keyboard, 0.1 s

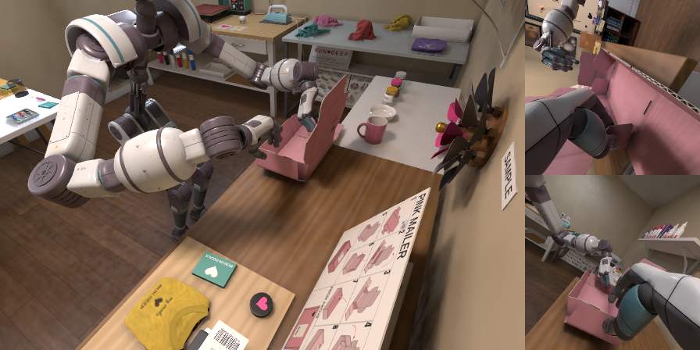R -14 526 712, 25 92 31, 55 -40 73, 32, tips 22 31 153, 30 84 155, 6 83 155. L 198 642 959, 57 73 -37, 55 0 84, 0, tips 20 -47 152, 28 -65 154, 7 -64 154. Base. Camera 698, -4 67 74, 100 6 0

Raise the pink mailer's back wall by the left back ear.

R> a4 f15 s5 i3 l3 x8 thumb 0 1 0 middle 0 0 -1
